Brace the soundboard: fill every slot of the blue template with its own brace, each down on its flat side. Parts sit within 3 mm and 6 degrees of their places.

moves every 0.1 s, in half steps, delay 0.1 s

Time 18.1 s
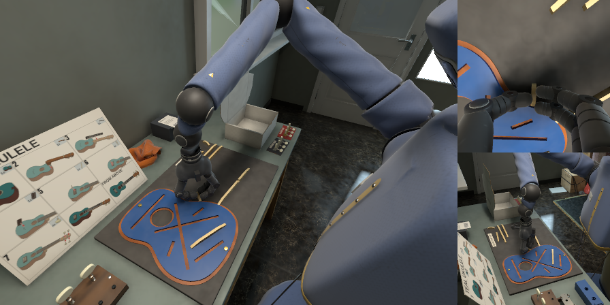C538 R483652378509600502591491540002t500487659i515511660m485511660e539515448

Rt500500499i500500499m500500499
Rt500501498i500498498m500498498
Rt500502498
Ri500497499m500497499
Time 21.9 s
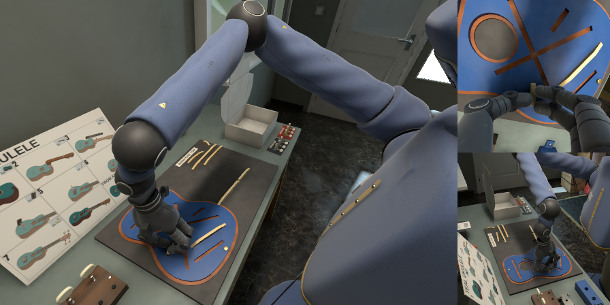C538 R469649330519598497597480484001t500487658i515511660m485511660e514526415

hold
R504502498
hold
R502502499
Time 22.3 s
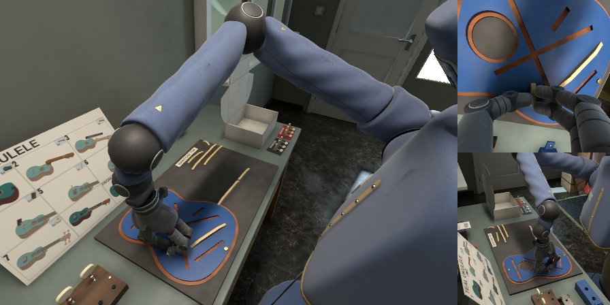C538 R469650330521598497597479484001t500487658i515511660m485511660e513526414

hold
R502502499
hold
hold
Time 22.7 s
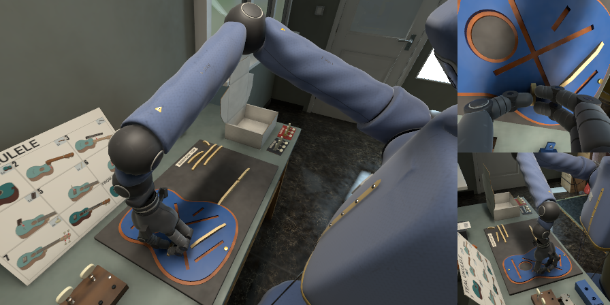C538 R468650330521598497597479484001t500487658i515511660m485511660e513527414

hold
R502502499
Rt500502500i500497498m500497498
hold
hold
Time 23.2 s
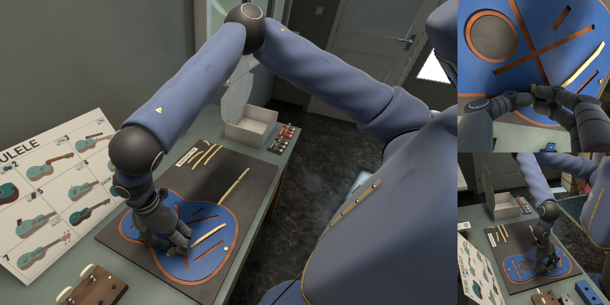C538 R469651330521598497597479484001t500487658i515511660m485511660e513527414

R502496499
Rt500501500i500499500m500499500
Rt500499499i500501500m500501500
Rt500498499i500503500m500503500
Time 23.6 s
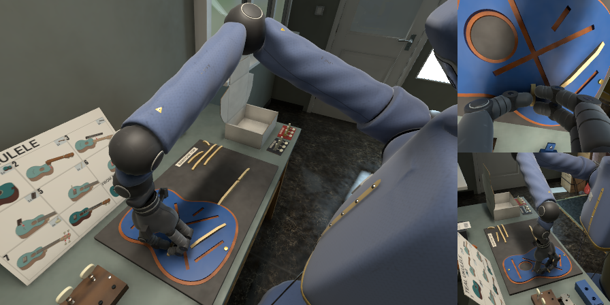C538 R469650330521598497597479484001t500487659i515510660m485510660e513527414

Rt500496500i500504500m500504500
Rt500493500i500508500m500508500
hold
hold
